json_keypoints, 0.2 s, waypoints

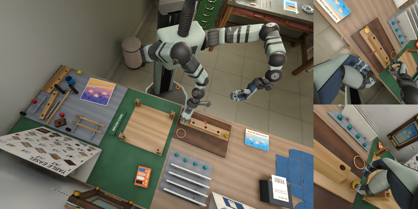R 468 -107 74, 0 1 -100, 62 -79 -1, 30, tips 13 18 104, 20 61 105, 6 61 105, -9 33 56. L 474 141 244, -32 -91 -27, -39 -14 91, 20, tips 12 -23 105, 18 -55 105, 4 -55 105, -10 -56 102. Base. Camera 687 -414 962, -38 17 -91, 34 94 3
{"right": {"points": [468.0, -108.3, 194.1, 452.7, -87.6, 74.3, 483.5, -126.9, 73.9], "thumb": [12.6, 18.1, 104.5], "index": [19.8, 60.5, 105.1], "middle": [5.6, 60.8, 105.1], "ring": [-8.6, 33.4, 55.7]}, "left": {"points": [512.1, 250.0, 277.2, 466.4, 138.3, 262.2, 481.9, 143.8, 226.2], "thumb": [12.4, -23.2, 104.5], "index": [17.6, -55.4, 105.1], "middle": [3.5, -55.4, 104.8], "ring": [-10.4, -55.9, 102.2]}, "base": [0.0, 0.0, 0.000]}

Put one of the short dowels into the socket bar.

{"right": {"points": [467.8, -114.6, 202.1, 453.6, -95.6, 82.3, 482.0, -131.5, 82.0], "thumb": [12.6, 21.0, 104.5], "index": [19.8, 59.0, 105.1], "middle": [5.6, 59.8, 105.0], "ring": [-8.7, 33.8, 55.0]}, "left": {"points": [511.9, 250.2, 277.1, 466.3, 138.5, 262.0, 481.6, 144.0, 226.3], "thumb": [12.3, -23.2, 104.5], "index": [17.6, -55.6, 105.1], "middle": [3.5, -54.7, 104.9], "ring": [-10.5, -55.7, 102.2]}, "base": [-0.1, -0.1, 0.000]}
